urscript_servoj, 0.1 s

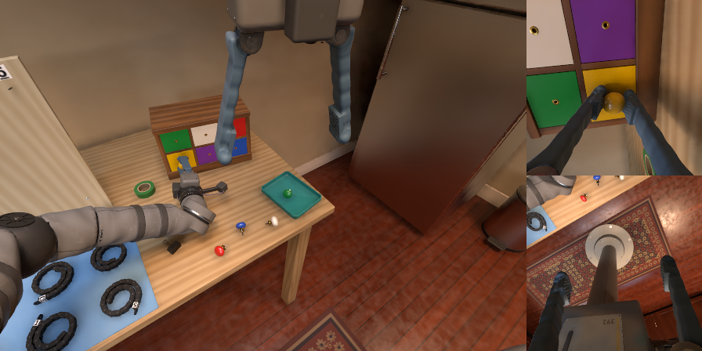R joints 127 33 -81 114 -94 127 -139, 327 -94 1255, 0 0 -100, 5 -100 0, 124. L joints 71 14 -114 72 12 -87 -136, 764 99 869, 98 15 -12, -15 22 -96, 22. Camera 100 -18 1430, 70 -16 -70, -22 -98 0
servoj([2.2226, 0.5753, -1.4119, 1.9946, -1.6337, 2.2187, -2.4347]) # right
rq_move(0) # right
servoj([1.2339, 0.2420, -1.9964, 1.2602, 0.2044, -1.5179, -2.3817]) # left
rq_move(210) # left

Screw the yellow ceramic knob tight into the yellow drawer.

servoj([1.2343, 0.2426, -1.9951, 1.2576, 0.2013, -1.5156, -2.3765]) # left
rq_move(188) # left
